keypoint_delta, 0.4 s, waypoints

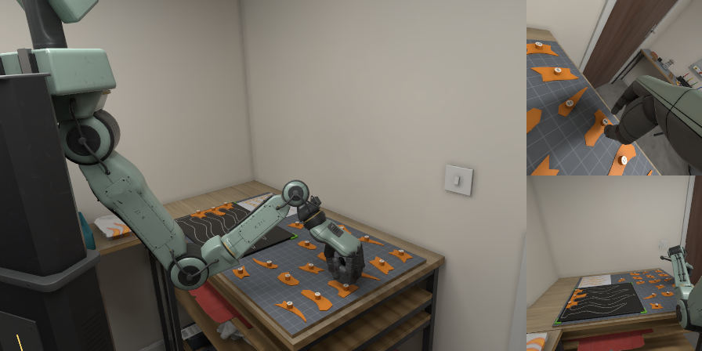R 183 568 879, 3 100 0, 84 -2 -55, 14, tips 19 33 148, 20 80 150, 8 52 89, -13 48 79. Base. Camera 628, -2 29 96, 100 7 0

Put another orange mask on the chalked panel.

R502508500504501495496501499t500500500i500499500m500500500r500500500 B500500500
